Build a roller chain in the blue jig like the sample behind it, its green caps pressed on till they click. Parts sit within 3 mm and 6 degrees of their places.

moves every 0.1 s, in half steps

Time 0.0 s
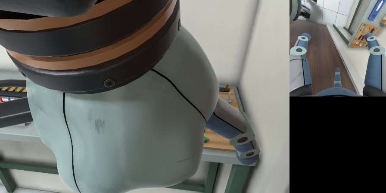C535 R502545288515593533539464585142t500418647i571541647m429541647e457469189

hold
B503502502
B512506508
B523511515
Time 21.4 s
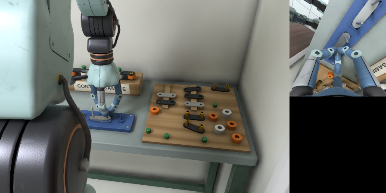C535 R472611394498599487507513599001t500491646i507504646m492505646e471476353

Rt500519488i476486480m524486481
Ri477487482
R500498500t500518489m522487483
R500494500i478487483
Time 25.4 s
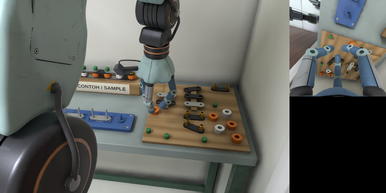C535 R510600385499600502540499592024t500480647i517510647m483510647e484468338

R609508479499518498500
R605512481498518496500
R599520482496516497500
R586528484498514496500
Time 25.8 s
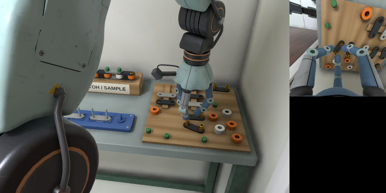C535 R532603381499600500551500586024t500480647i517510647m483510647e495472340

R564532489498512496500
R535528493
R512518498
hold
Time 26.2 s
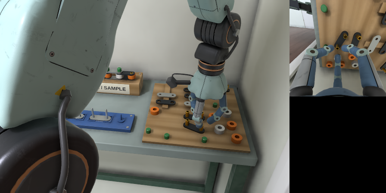C535 R539608379500600500555500584024t500480647i517510647m483510647e501477343

hold
hold
R499516498
R499530498500502500500t500506500i495497500m505497500
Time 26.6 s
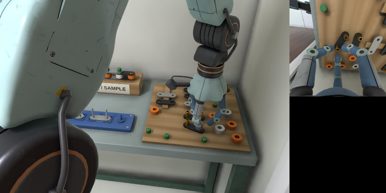C535 R539611379501600500555500584024t500480647i517510647m483510647e502477343

R500526500
R500516500t500506500i495497500m505497500
Rt500506500i495497500m505497500
R500502500t500506500i495497500m505497500
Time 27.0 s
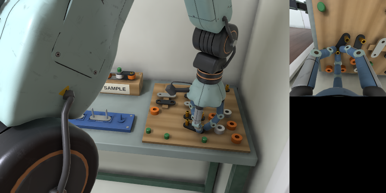C535 R539614379501600500556500583009t500488647i511507647m489507647e503479345

Rt500506500i495497500m505497500
Rt500503498i496497497m504497497
Rt500509495i488493492m512493492
R497500499t500514491i481489487m519489487
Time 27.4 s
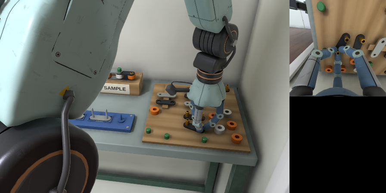C535 R539614379501600500556500583005t500490647i510505647m490506647e503479345

R494486501500498500500t500516490i479489485m521488485
R483468502i480489486m520489486
R455456508500494500500
R426454514500490500500t500514492
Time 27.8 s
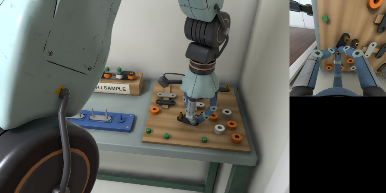C535 R532607381501600500553499585004t500491646i509505646m490506646e498475343

R409462516500490500500
R406472518501490502500
R404478519501488502500
R405482516498488501500
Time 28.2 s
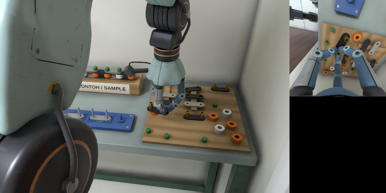C535 R511601384501600500545499589004t500491646i509505646m490506646e486469339

R403486517498488501500
R402490520501488502500
R401492518501488502500
R401492518501488502500
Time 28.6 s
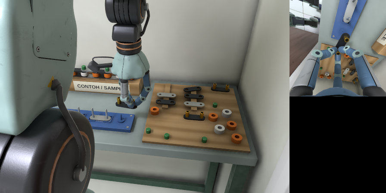C535 R489598389501600500537499593004t500491646i509505646m490506646e477467337

R403496517499488503500
R401498518499488503500
R404500519501488502500i479490486m520488486
R401502518501488502500
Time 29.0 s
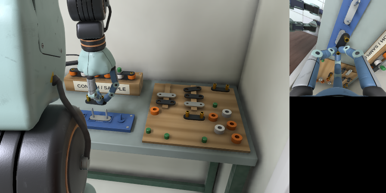C535 R468598393501600500528499596004t500491646i509505646m490506646e470467338

R401504518499488503500
R401506518499488503500
R410510518501488502500
R418514516501490502500
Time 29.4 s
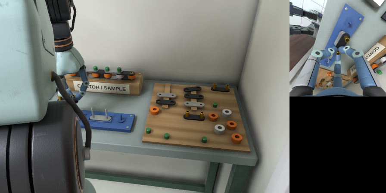C535 R447600396501600500519500598004t500491646i509505646m490505646e462469343

R445516511501494502500
R471514506501496502500
R489508501
R498502501
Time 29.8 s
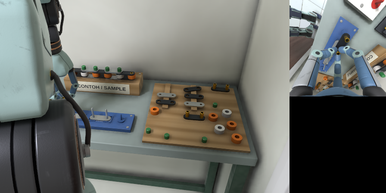C535 R441602398500600500517500599004t500491646i509505646m490505646e458472346

hold
hold
R499504498504504503500
R500506496507508505500
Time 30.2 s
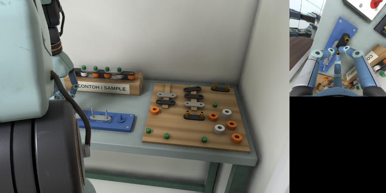C535 R441603397499600502519498598004t500491646i509505646m490505646e458472346

R500508496
R499508498
R500516500
R500526500
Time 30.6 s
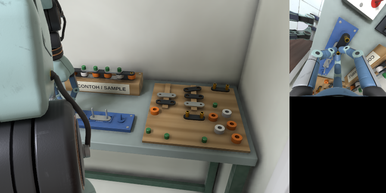C535 R441606397498600504520497598004t500491646i509505646m490505646e458472346

R500530500
R500528500i479490486m521489486
R500522500
R500520500
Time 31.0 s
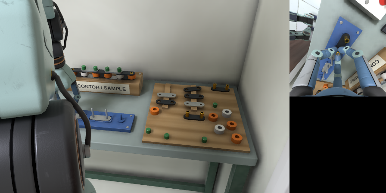C535 R441611397498600504520497598004t500491646i508505646m490506647e457475351

hold
hold
R500500500502500499500
hold
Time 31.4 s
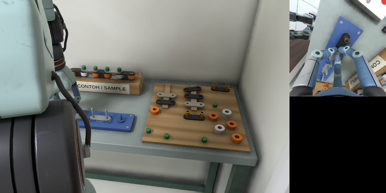C535 R441612397498600504520496598004t500491646i508505646m490506647e457476351

hold
Rt500510495i485493491m517492490
Rt500504498i495498497m506497497
Rt500499500i501500500m499500500
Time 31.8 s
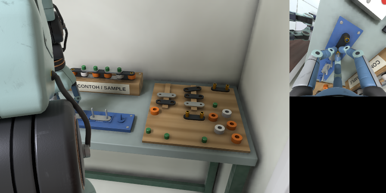C535 R441612397498600504520496598006t500491646i510506647m490506647e457476351

Rt500497500i502501500m497501500
Rt500495500i503502500m496502500
Rt500494500i504502500m496502500
hold
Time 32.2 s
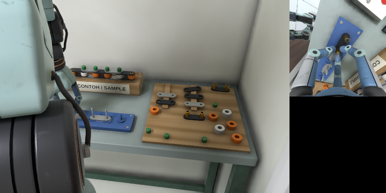C535 R441612397498600504520496598015t500485646i513508647m486508647e457476351

Rm499501500
R500496500500498500500t500496500i504502500m498502500
R500480500500488500500
R503464501500476500500m498501500
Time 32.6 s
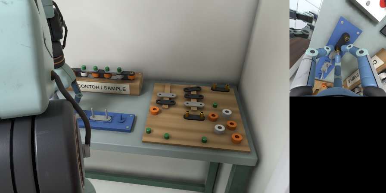C535 R441609397498600504514496599022t500480646i517510647m484510647e457475350

R518460500499468498500
R533466498499466498500
R549478499500464500500
R561488500500462500500
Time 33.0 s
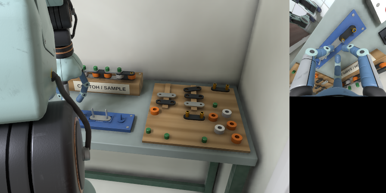C535 R449603397498600504488496599024t500480646i517510647m483510647e461471345

R563494499499462498500
R564498498499460498500
R564498498499460498500
R565498500499462498500
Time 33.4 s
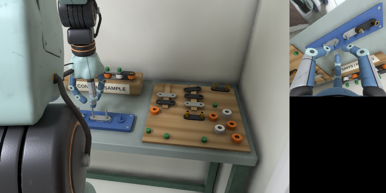C535 R463602396498600502459497591024t500480646i517510647m483510647e467470343

R565500500499462498500
R563500499501462497500
R563500499501462497500
R564500498499460498500
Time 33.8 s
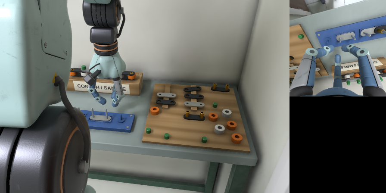C535 R478602396498600502434497575024t500480646i517510647m483510647e473470343

R565500500499460498500
R565502500499462498500
R564502498502462499500
R563502499502462499500
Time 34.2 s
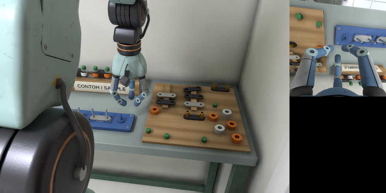C535 R492602396498600502415497553024t500480646i518510647m483510647e478471344

R564502498499460498500
R565504500499460498500
R564504501501462497500
R564504498501462497500
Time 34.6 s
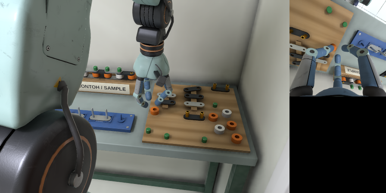C535 R506603395499600501403498526024t500480646i518510647m483510647e484473345

R564504498501462497500
R563506499499462498500
R563508499499462498500
R563510499501460497500
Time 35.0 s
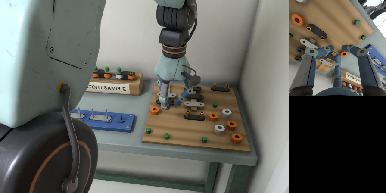C535 R520605395499600500400499497024t500480646i518510647m483510647e491475347

R563512499501462497500
R558514499499462498500
R543516500500464500500
R525516500502470499500
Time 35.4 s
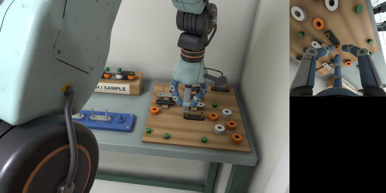C535 R531608395500600500405500470024t500480646i518510647m483510647e497479349

R511510499501482497500
hold
hold
R498500501500500500500
hold
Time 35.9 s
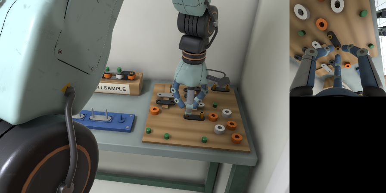C535 R532609395501600500407501464024t500480646i518510647m483510647e498480350

R500502500
R500514500
R500526500t500504500i496498500m505497500
R500524500
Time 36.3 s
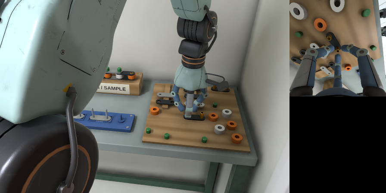C535 R532612395501600500407500464020t500482646i516509647m485509647e499481351

R500516500t500504500i495497500m505497500
R500508500t500504501i495497500m505497500
Rt500504501i495497500m505497500
Rt500505500i495497500m505497500
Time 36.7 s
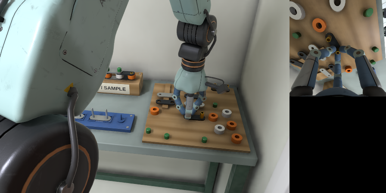C535 R532614395501600500407501464009t500487647i511506647m490506648e500483352

Rt500506499i495497499m502499499
Rt500504498i495498497m505497497
R498498501500502500500t500509495i488493492m513493492
R496486500500510500500t500514492i482489488m520489487
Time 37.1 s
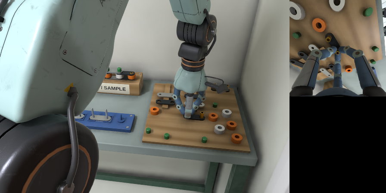C535 R532613395501600500406501466005t500489647i509505646m491505647e499482352

R493474499500520500500
R487472500500528500500
R482474500500532500500t500515492i482490488m518488488
R479478500500534500500t500516491i480489487m519487486
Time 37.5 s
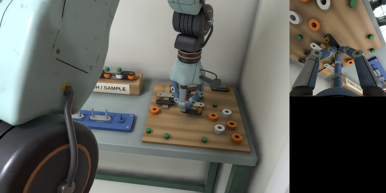C535 R529607395501600500401501487004t500489647i509505646m493505646e496479349

R474480498500534500500
R472482499500536500500
R470484500498536501500i481489487
R470486500498538501500
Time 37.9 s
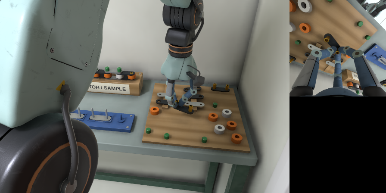C535 R522604394501600500401501514004t500489647i508505646m493505646e492476347

R471488501500538500500
R470490500500538500500
R470490500500536500500
R469492501500538500500
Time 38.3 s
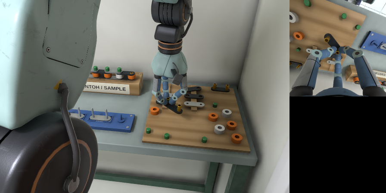C535 R516601395501600500409501542004t500489647i509505646m493505646e488473345

R470492500500538500500
R469492501501538502500
R469494501501536502500i482488487m518486487
R468494499498538501500
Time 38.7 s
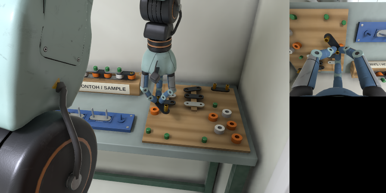C535 R509600395500600500425500566004t500489647i509505646m492505646e485472343

R468494499498538501500
R469494501500538500500
R469494501500538500500
R470496498500538500500
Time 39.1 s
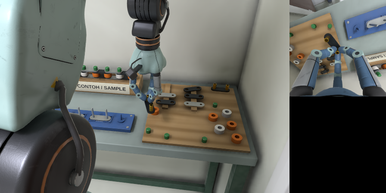C535 R502599395500600500447500585004t500489647i509505646m492505647e482470342

R470496498500538500500
R469496501500538500500
R467498502498540501500
R468498499498540501500
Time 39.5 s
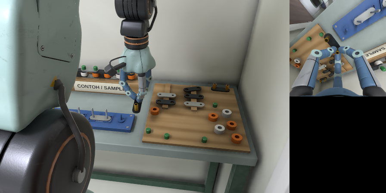C535 R495598395500600499475501597004t500489647i509505646m492505647e479469341

R468498499500538500500
R468498499501538502500
R468498499501538502500
R469498501500538500500
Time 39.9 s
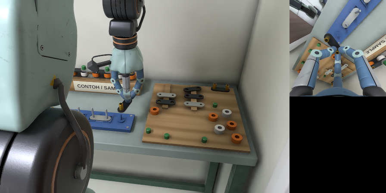C535 R488598394500600500503500600004t500489647i509505646m492505647e476468340

R469498501500540500500
R466500500500540500500
R468500499500538500500
R468500499500538500500
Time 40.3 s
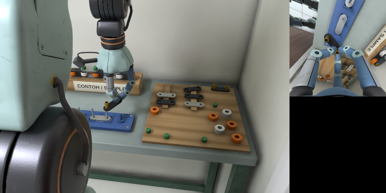C535 R481598394500600500533500594004t500489647i509505646m492505647e474468340

R469502501500538500500t500517490i482488487m517486486
R469502501500538500500
R468502499498538501500
R468502499501538502500
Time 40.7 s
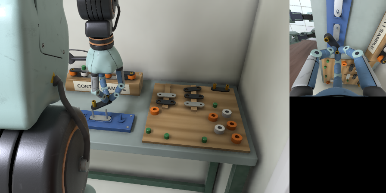C535 R474598394500600500559500581004t500488647i509505646m492504646e471468340

R469504501501540502500
R469504501500538500500
R469506501500538500500
R469506501500538500500
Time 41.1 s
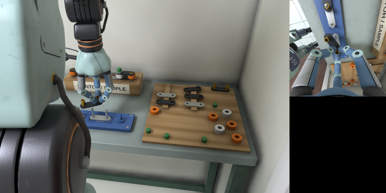C535 R467600395500600500580500560004t500488647i509505646m492504646e469468341

R470508500500538500500
R475512500500534500500
R481514499501530502500
R491510500501518502500
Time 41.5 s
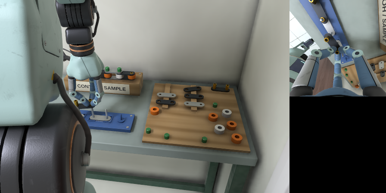C535 R462602395500600501592500539004t500488647i509505646m492504646e467469343

hold
R500500500
R500498500500500500500i483488488m516486488
hold
R500500500498502501500
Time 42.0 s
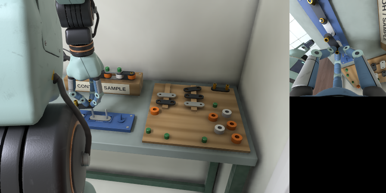C535 R462602395500600500592500538004t500488647i509505646m492504646e467470343

R503504501499512507500
R504506500499520512500
R504506500498514510500
R502508499
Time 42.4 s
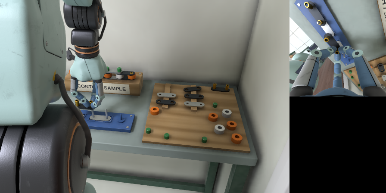C535 R462603395493600500595506529004t500488647i509505646m492504646e468470344

R500516500
R500526500
R500530500
R500528500
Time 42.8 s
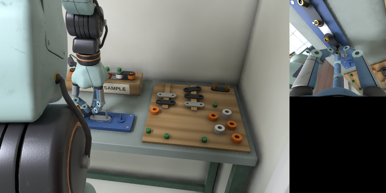C535 R462609395493600500595507529004t500488647i509505646m492504646e468473348

R500522500
R500516500
hold
hold
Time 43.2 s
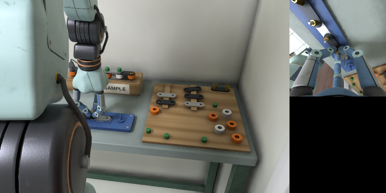C535 R462612395493600500595506529004t500488647i509505646m492504646e468475351

R500500500
hold
Rt500514492i487491491m513489491
Rt500505498i495497498m504496498
Rt500499500i501501500m499500500
Rt500497500i503502500m497501500
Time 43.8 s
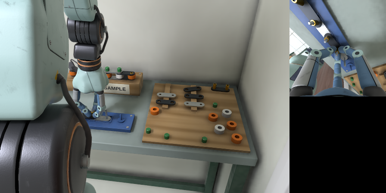C535 R462612395493600500595506529007t500487647i510505647m491505647e468475351

Rt500495499i504502499m496502499
Rt500495499i505503499m494504499
Rt500498500i503502501
Rm497502500
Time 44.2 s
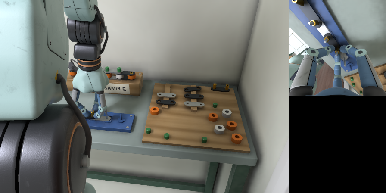C535 R462612395493600500595507529018t500482646i514508646m486508646e468475351

R500498500
R500482500i500501500
R503462501
R516450505502500499500
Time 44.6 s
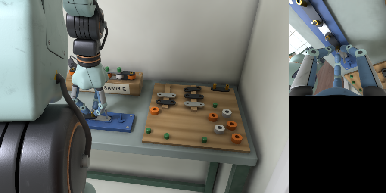C535 R462608395493600500595506529018t500482647i515509647m485508646e469472348

R538448512501500497500
R563468521500500496500
R585490528502500495500
R595500531503500494500
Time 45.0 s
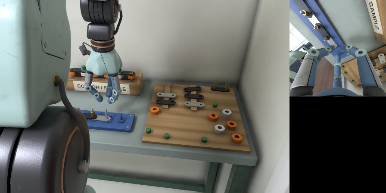C535 R475601399496600501596504529018t500482647i515509647m485508646e473470344

R595502531503500492500
R594502532503500492500
R593502530503500492500
R593504530503498492500
